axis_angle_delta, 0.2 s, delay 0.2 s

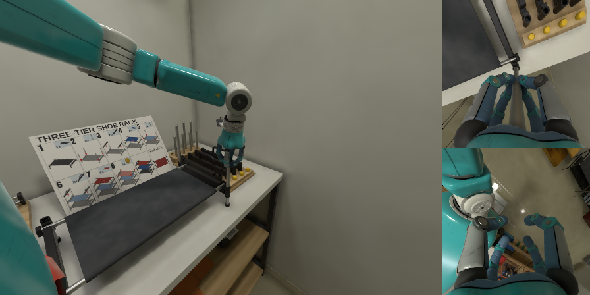R -83 -307 709, -1 -19 -98, -100 0 1, 40, tips 0 -27 123, 27 0 123, 0 27 123, -27 0 123. L 510 372 181, 7 18 -98, 91 40 14, 5, tips 0 10 122, 10 0 122, 0 -8 121, -9 0 122. Base. Head 43 23. Camera 142 62 439, 67 63 -39, 68 -73 0

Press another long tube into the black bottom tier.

right position: 0.2 0.1 0.0; rotation: -0.40 0.92 -0.04 0.1; gripper: 4.0; index: 0.0 0.0 0.0; middle: 0.0 0.0 0.0; ring: 0.0 0.0 0.0
left position: -0.1 0.0 -1.6; rotation: -0.42 0.89 -0.15 0.5; gripper: 0.0; thumb: 0.0 -2.9 -2.4; index: -3.8 0.0 -3.9; middle: 0.0 3.5 -3.6; ring: 3.7 0.0 -3.9
base: 0.0 0.0 0.0
head: -0.1 0.0
